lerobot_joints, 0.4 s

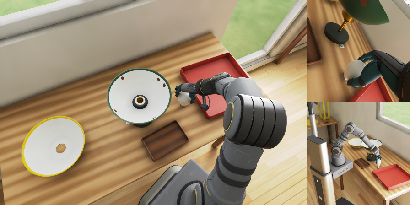R joints 54 25 -4 114 60 42 -114, 359 -283 76, 0 0 -100, 98 18 0, 52, tips 13 6 104, 20 70 106, 6 70 105. Torso joints 534. Base. Camera 180 107 797, 32 -34 -88, -71 -70 1
{"j1.pos": 54.4, "j2.pos": 25.3, "j3.pos": -3.8, "j4.pos": 114.0, "j5.pos": 59.5, "j6.pos": 42.2, "j7.pos": -114.2, "grip.pos": 64, "thumb_x.pos": 12.6, "thumb_y.pos": 5.8, "thumb_z.pos": 104.5, "index_x.pos": 19.8, "index_y.pos": 69.7, "index_z.pos": 105.6, "middle_x.pos": 5.6, "middle_y.pos": 70.1, "middle_z.pos": 105.3, "t1.pos": 533.7, "forward.pos": 0.0, "left.pos": 0.0, "turn_left.pos": 0.0}

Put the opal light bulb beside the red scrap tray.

{"j1.pos": 54.4, "j2.pos": 25.4, "j3.pos": -3.7, "j4.pos": 114.0, "j5.pos": 59.5, "j6.pos": 42.2, "j7.pos": -114.3, "grip.pos": 71, "thumb_x.pos": 12.9, "thumb_y.pos": 2.2, "thumb_z.pos": 104.4, "index_x.pos": 19.9, "index_y.pos": 73.2, "index_z.pos": 105.5, "middle_x.pos": 5.6, "middle_y.pos": 73.5, "middle_z.pos": 105.4, "t1.pos": 533.7, "forward.pos": 0.0, "left.pos": 0.0, "turn_left.pos": 0.0}
